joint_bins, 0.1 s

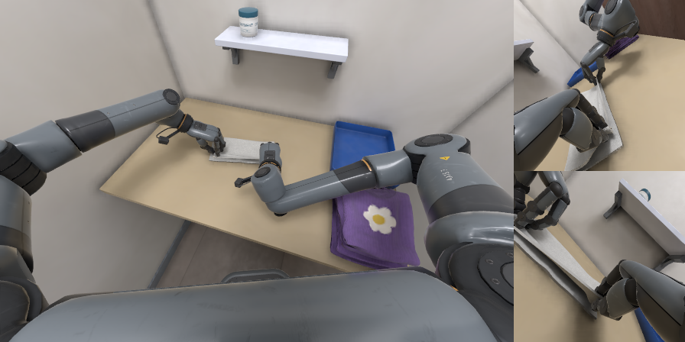R joints 62 49 -99 121 -4 -94 109, 529 -78 32, 43 -20 -88, 89 -7 45, 0, tips 15 39 124, 24 51 125, 6 53 127, -13 48 121. L joints 64 58 -70 85 129 -57 -72, 579 118 30, -1 -18 -98, 8 98 -18, 0, tips 15 -35 124, 24 -50 125, 6 -52 124, -13 -48 121. Torso joints 594. Base. Head -4 55. Camera 122 -5 538, 57 -4 -82, -7 -100 0

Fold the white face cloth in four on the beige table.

128 128 128 128 128 128 128 0 126 110 138 130 147 136 128 140 131 127 135 128 128 128 128 128 128 128 128 0 126 146 138 130 111 135 128 116 131 127 119 130 128 128 128 128 128 128
